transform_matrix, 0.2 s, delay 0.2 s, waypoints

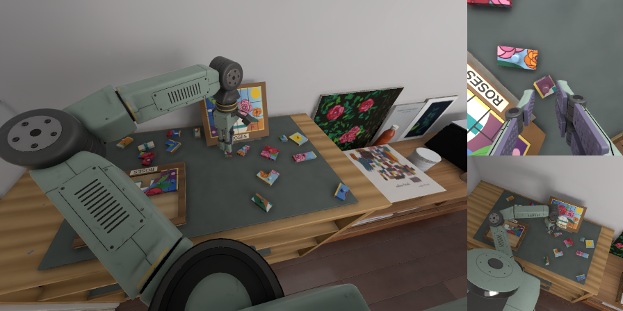R 660 -84 69, 0 0 -100, -78 62 0, 28. Base. Camera 234 -16 465, 67 -14 -73, -20 -98 0
matrix: -0.621 -0.784 0.000 0.660 -0.784 0.621 -0.002 -0.084 0.001 -0.001 -1.000 0.069; gripper: 0.028
base: 0.000 0.000 0.000

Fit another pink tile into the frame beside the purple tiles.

matrix: -0.621 -0.784 0.001 0.660 -0.784 0.621 -0.003 -0.084 0.002 -0.003 -1.000 0.049
